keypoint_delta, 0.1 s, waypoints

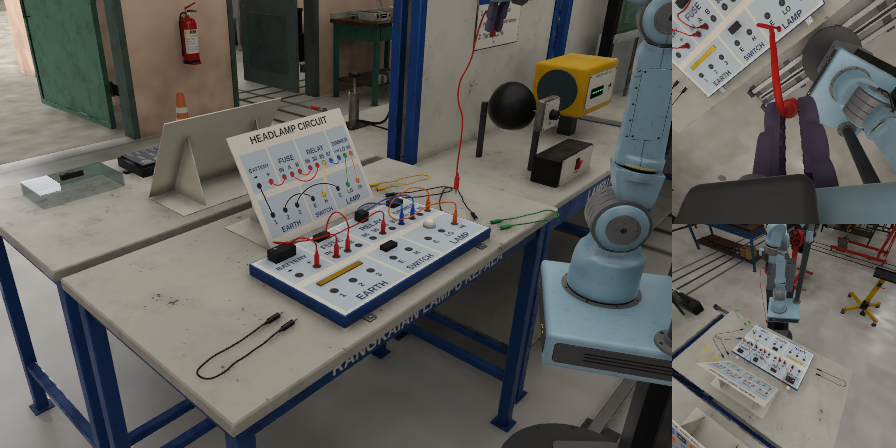R 324 145 1257, -8 98 20, 93 0 37, 10. Base. Camera 666, 0 43 90, 100 0 0

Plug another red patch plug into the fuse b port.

R491500494512501498493501489 B500500500
